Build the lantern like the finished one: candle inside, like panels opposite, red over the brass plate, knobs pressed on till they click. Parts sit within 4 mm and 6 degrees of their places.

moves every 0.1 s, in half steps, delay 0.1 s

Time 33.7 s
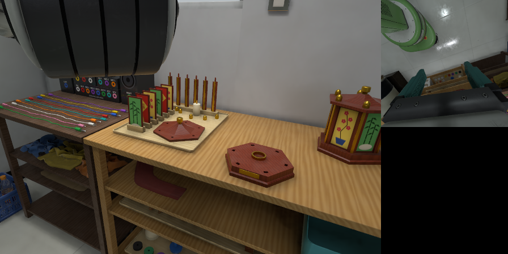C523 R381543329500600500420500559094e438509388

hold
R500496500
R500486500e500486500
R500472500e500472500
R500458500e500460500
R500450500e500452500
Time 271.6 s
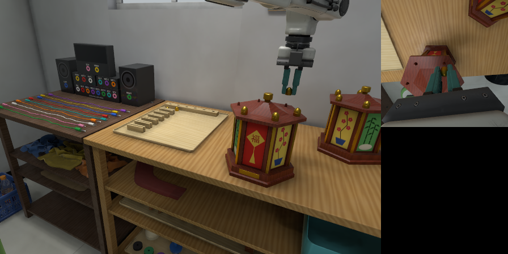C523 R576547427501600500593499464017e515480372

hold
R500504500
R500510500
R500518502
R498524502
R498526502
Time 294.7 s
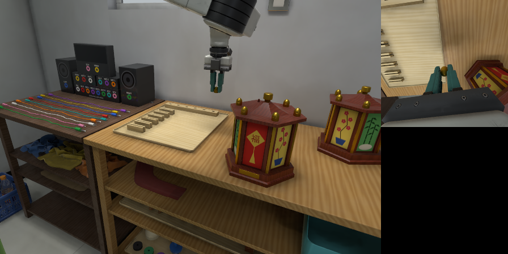C523 R528559475500600500593500464017e521493396

R568460418
R566460418
R566462418
R566464418e482476448
R566464420e482480454
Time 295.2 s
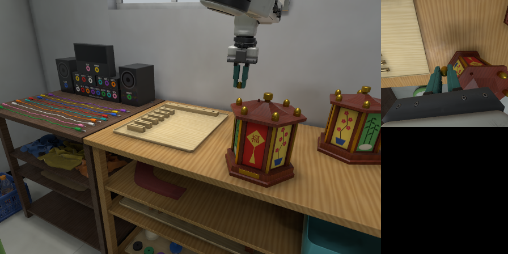C523 R546549453500600500593500464017e517484378

R560470428
R544488444
R528508464
R514518484
R504516496
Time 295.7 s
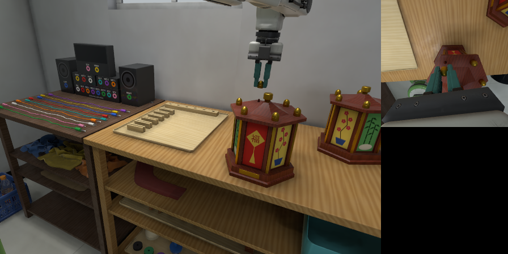C523 R558546438500600500593500464017e513480369

hold
hold
R500500500
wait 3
R500506500
R500512500
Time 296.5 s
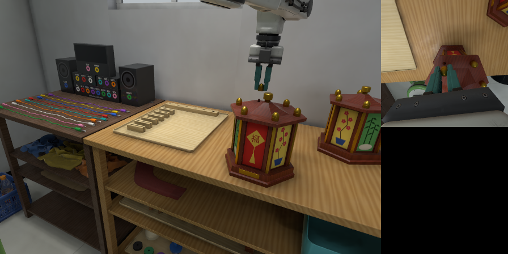C523 R558547438500600500593500464017e513481369

R498518500
R498524500
R498526502
R500524502
R500520500
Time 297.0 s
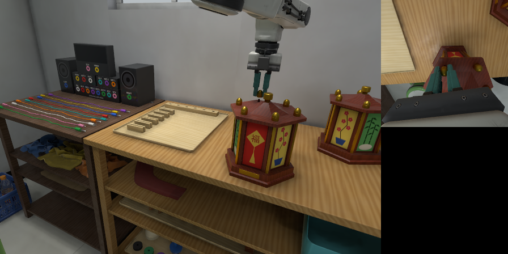C523 R558553439500600500593500464017e513484370

R500518500
R500514500
R500510500
hold
hold
R500504500500500500510
R500502500500500500508
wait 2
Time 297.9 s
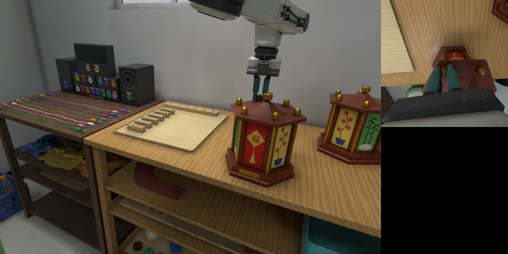C523 R558556439500600500593500464017e512486370

hold
R498498500
hold
hold
hold
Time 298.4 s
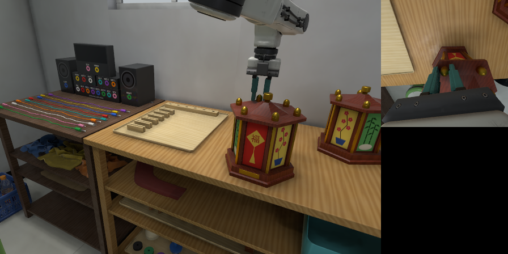C523 R557556439500600500593500464025e512486370

R500478500
R500460500500500500475
R500466498
R500486500
hold
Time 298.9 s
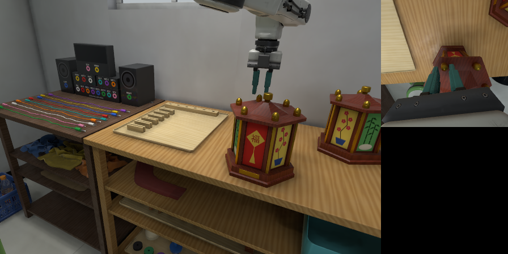C523 R557551438500600500593500464025e513483370

R500502500
R500512500
R500520500
R498526500
R498534498
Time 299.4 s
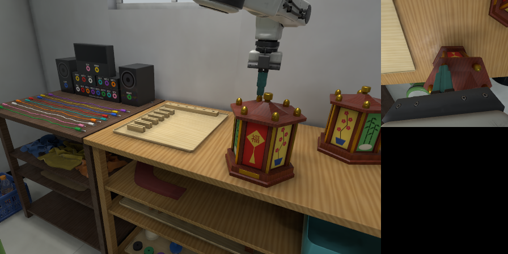C523 R558552439501600501593500464000e513483370

R498534498
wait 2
R496522498
R496506498
R490474498e498492494
R484438500500500500540
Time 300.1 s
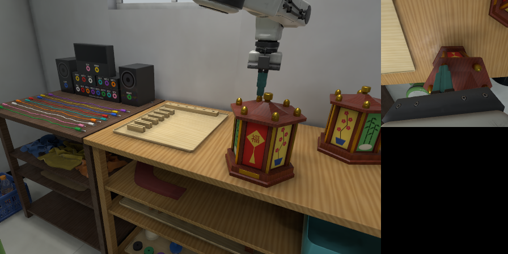C523 R558552439500600500593500464000e513483370

R476410500500500500540
R466404498498500500540
R462404498500500500540
R464410500500500500540
R472434500500500502540
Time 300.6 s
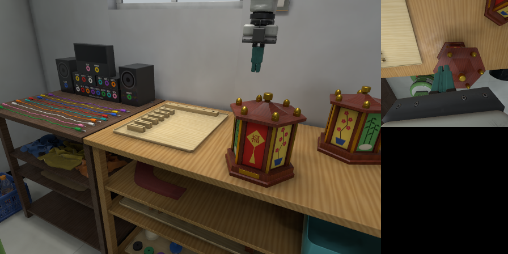C523 R551531439501600500593499464007e512472365

R480458500500500502540
R490478500500500502540
R496492500500500500540
R500500500500500500540
R500502500500500500540
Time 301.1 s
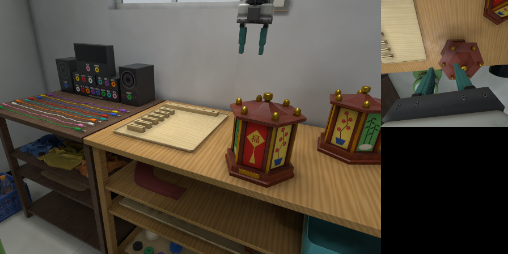C523 R546520439500600500593500464052e512467364

R500502500500500500533
R500500500
hold
hold
hold
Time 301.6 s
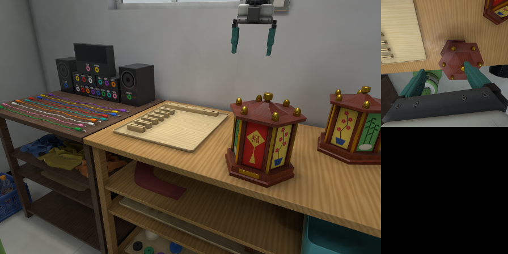C523 R546520439500600500593500464094e511467364

hold
hold
hold
hold
hold
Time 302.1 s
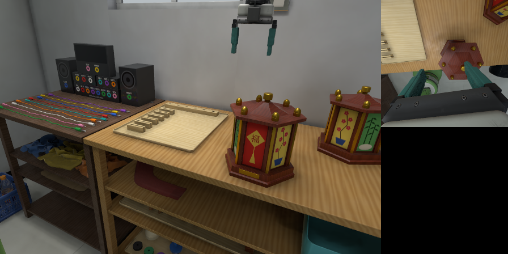C523 R546520439500600500593500464094e511467364

hold
hold
hold
hold
hold
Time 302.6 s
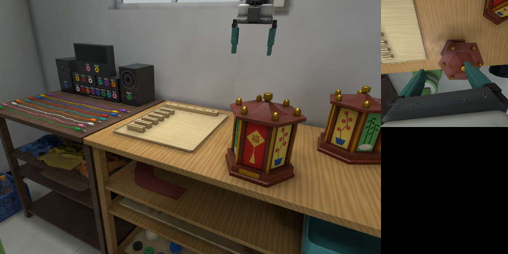C523 R546520439500600500593500464094e511467364

done
